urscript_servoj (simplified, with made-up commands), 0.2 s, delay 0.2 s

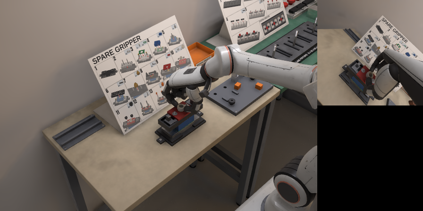R joints 0 -22 128 6 42 -38, 507 57 93, 7 0 -100, 96 28 6, 11, tips 25 43 155, 25 87 157, 9 63 91, -15 60 82, -31 58 74. Torso joints 345. Base. Camera -169 690 942, 58 -46 -67, -65 -76 -4
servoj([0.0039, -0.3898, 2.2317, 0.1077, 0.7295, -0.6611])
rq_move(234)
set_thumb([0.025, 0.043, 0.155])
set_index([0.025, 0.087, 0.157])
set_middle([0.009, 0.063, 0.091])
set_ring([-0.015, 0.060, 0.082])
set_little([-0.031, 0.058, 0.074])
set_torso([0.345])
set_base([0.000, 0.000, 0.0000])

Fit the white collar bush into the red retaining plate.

servoj([-0.0076, -0.3882, 2.2336, 0.0970, 0.7240, -0.6420])
rq_move(255)
set_thumb([0.025, 0.046, 0.154])
set_index([0.026, 0.084, 0.155])
set_little([-0.030, 0.058, 0.074])
